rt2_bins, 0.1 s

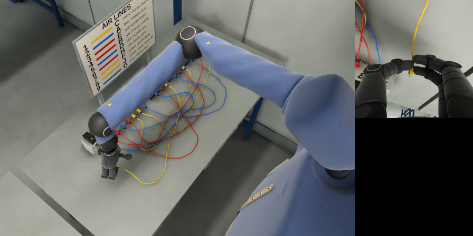R 726 134 944, 10 2 -99, -49 87 -3, 0, tips 0 -12 158, 15 7 159, -15 10 161. Base. Camera 125 410 2230, 36 -42 -83, -76 -65 0

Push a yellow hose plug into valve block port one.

0 142 120 123 128 126 106 255 128 128 128 128 128 128 128 128 128 128 128 128
